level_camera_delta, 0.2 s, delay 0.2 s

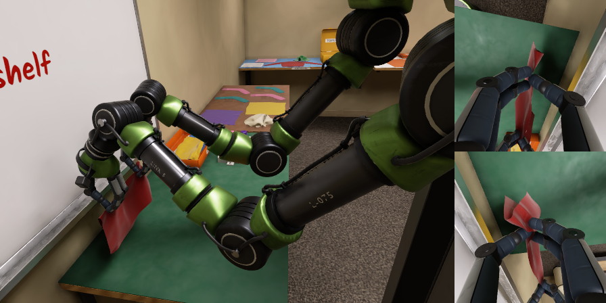R -281 404 692, -4 100 1, 95 4 -29, 0, tips 0 -7 143, 12 6 145, -12 8 145. L -311 406 540, -4 100 1, -99 -4 12, 0, tips 0 6 143, 12 -6 145, -12 -6 145. Base. Camera 614, -3 46 89, 100 6 0

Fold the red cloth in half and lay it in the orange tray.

R501500503500500500500t500503499i500498499m500498500 L501500503500500500500t500498500i500501500m500501500 B500437501
